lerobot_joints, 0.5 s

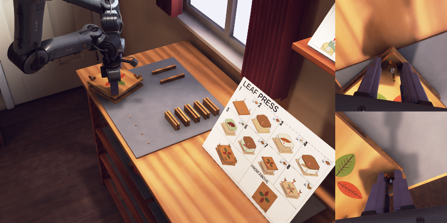R joints -19 -9 -30 95 67 -72 152, 255 -84 66, 0 0 -100, -18 -98 0, 13. L joints 11 19 -44 87 -68 -68 -8, 318 97 64, 0 0 -100, 88 -47 0, 33. Torso joints 765. Base. Camera -77 -1310 1024, 32 69 -65, 91 -42 1
{"right_j1.pos": -18.7, "right_j2.pos": -8.8, "right_j3.pos": -30.0, "right_j4.pos": 94.8, "right_j5.pos": 66.6, "right_j6.pos": -71.9, "right_j7.pos": 151.9, "right_grip.pos": 14, "left_j1.pos": 10.6, "left_j2.pos": 18.7, "left_j3.pos": -43.8, "left_j4.pos": 86.8, "left_j5.pos": -68.5, "left_j6.pos": -67.9, "left_j7.pos": -7.9, "left_grip.pos": 35, "t1.pos": 765.1, "forward.pos": 0.0, "left.pos": 0.0, "turn_left.pos": 0.0}

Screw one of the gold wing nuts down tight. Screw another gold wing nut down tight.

{"right_j1.pos": -18.9, "right_j2.pos": -9.2, "right_j3.pos": -29.6, "right_j4.pos": 94.5, "right_j5.pos": 66.2, "right_j6.pos": -71.5, "right_j7.pos": 152.4, "right_grip.pos": 49, "left_j1.pos": 10.6, "left_j2.pos": 18.4, "left_j3.pos": -43.5, "left_j4.pos": 86.8, "left_j5.pos": -69.1, "left_j6.pos": -68.2, "left_j7.pos": -7.5, "left_grip.pos": 49, "t1.pos": 765.1, "forward.pos": -0.1, "left.pos": 0.0, "turn_left.pos": 0.0}
